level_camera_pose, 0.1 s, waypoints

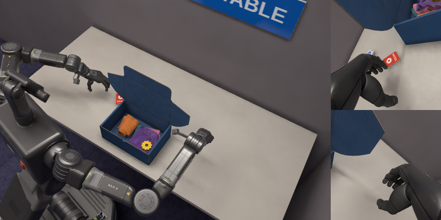R 212 1320 779, 3 100 6, 50 -7 86, 40, tips 14 19 124, 21 74 126, 4 74 125, -13 74 122, -27 77 110. L -312 1404 1163, 0 100 0, -99 0 -11, 72, tips 15 -4 125, 21 -90 125, 4 -90 125, -12 -91 121, -28 -92 108. Base. Camera 2297, 3 81 59, 100 -4 0
R553830445503600506550493586040t500500500i500500500m500500500r500500500l500500500 L422851541500600500401500489072t500500500i500500500m500500500r500500500l500500500 B500500500

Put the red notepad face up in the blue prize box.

R553830445503600506549493587040i500499500l500499500 L427854543501600500401501485072t500499500i500501500l500501500
